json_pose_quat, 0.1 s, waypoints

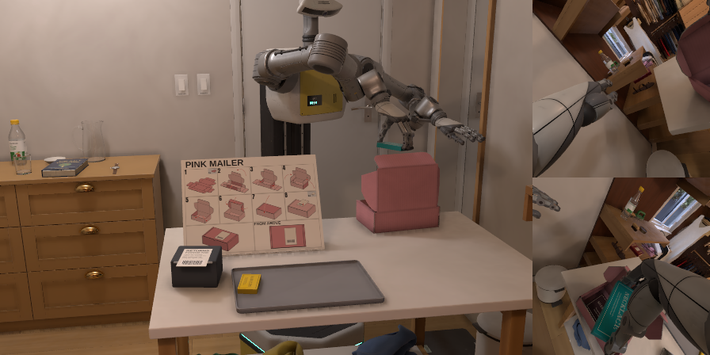R 466 48 260, 0 -1 -100, 100 6 0, 104, tips 8 -17 130, 25 105 137, 6 102 136, -11 102 132. L 497 339 193, 37 -5 -93, -92 13 -38, 40, tips 30 -104 101, 29 -155 104, 4 -165 111, -19 -156 105. Base. Camera 1749 -1401 633, -79 55 -25, 58 82 -2
{"right": {"position": [0.466, 0.048, 0.260], "rotation": [0.003, 0.686, 0.728, 0.000], "gripper": 0.104, "thumb": [0.008, -0.017, 0.130], "index": [0.025, 0.105, 0.137], "middle": [0.006, 0.102, 0.136], "ring": [-0.011, 0.102, 0.132]}, "left": {"position": [0.497, 0.339, 0.193], "rotation": [0.125, -0.644, 0.741, -0.145], "gripper": 0.040, "thumb": [0.030, -0.104, 0.101], "index": [0.029, -0.155, 0.104], "middle": [0.004, -0.165, 0.111], "ring": [-0.019, -0.156, 0.105]}, "base": [0.000, 0.000, 0.000]}

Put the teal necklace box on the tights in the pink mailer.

{"right": {"position": [0.460, 0.055, 0.200], "rotation": [0.000, 0.642, 0.767, 0.001], "gripper": 0.089, "thumb": [0.003, -0.001, 0.132], "index": [0.024, 0.098, 0.139], "middle": [0.006, 0.082, 0.134], "ring": [-0.011, 0.098, 0.132]}, "left": {"position": [0.497, 0.338, 0.193], "rotation": [0.126, -0.644, 0.741, -0.144], "gripper": 0.039, "thumb": [0.031, -0.104, 0.101], "middle": [0.005, -0.164, 0.111]}}
